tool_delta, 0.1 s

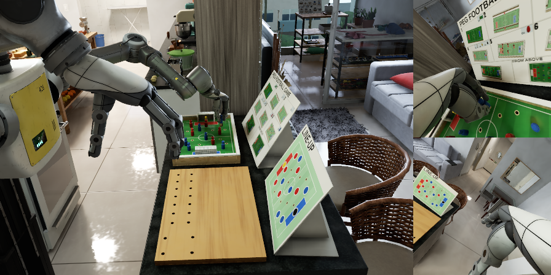R -121 247 470, 0 100 0, 100 0 0, 104, tips 9 -10 133, 25 112 135, 7 113 135, -11 113 131. L 33 610 1384, -1 100 0, -65 -1 -76, 7, tips 16 -38 134, 25 -62 136, 7 -61 136, -11 -46 62. Base. Camera 730, -2 45 89, 100 5 0

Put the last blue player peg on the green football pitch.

R500500500 L478457508501501482493t500494499i499503499m500504499r500500500 B500500500
